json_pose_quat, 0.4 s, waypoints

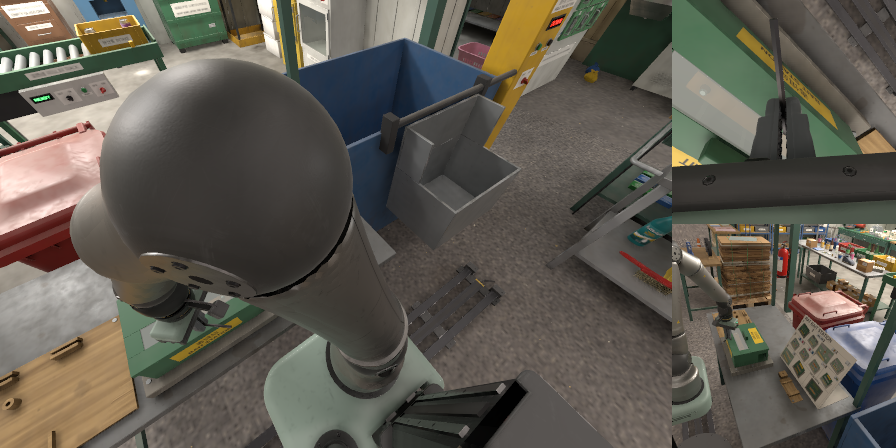R 287 261 150, 3 7 -100, -77 64 2, 4. Base. Camera -7 107 722, 48 -34 -80, -58 -82 0
{"arm": {"position": [0.287, 0.261, 0.150], "rotation": [0.029, -0.422, 0.906, 0.025], "gripper": 0.004}, "base": [0.000, 0.000, 0.000]}

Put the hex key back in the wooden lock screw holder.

{"arm": {"position": [0.287, 0.261, 0.156], "rotation": [0.026, -0.441, 0.897, 0.028], "gripper": 0.000}}
